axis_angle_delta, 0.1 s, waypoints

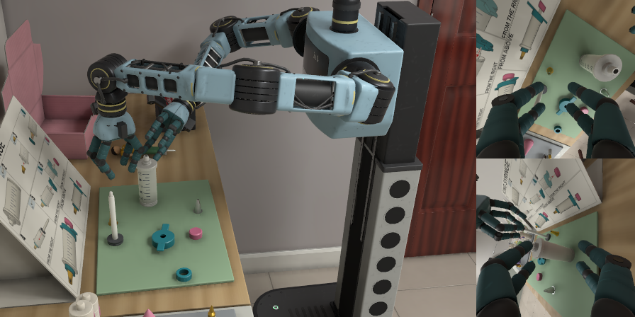R 520 7 118, 58 70 -41, 15 -59 -79, 66, tips 19 -41 131, 19 41 131, -19 41 131, -19 -41 131. L 606 167 160, 0 0 -100, -89 -46 0, 34, tips 19 25 131, 19 -25 131, -19 -24 131, -19 25 131. Base. Camera 564 1358 851, -16 -85 -50, -98 18 2

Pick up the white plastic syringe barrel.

right position: -0.5 1.2 -0.9; rotation: -0.26 -0.88 0.39 12.7; gripper: 6.6; thumb: 0.0 0.0 0.0; index: 0.0 0.0 0.0; middle: 0.0 0.0 0.0; ring: 0.0 0.0 0.0
left position: 0.1 0.0 0.0; gripper: 3.3; thumb: 0.0 0.0 -0.1; index: 0.0 0.0 0.0; middle: 0.0 0.0 0.0; ring: 0.0 0.0 0.0
base: 0.0 0.0 -0.1
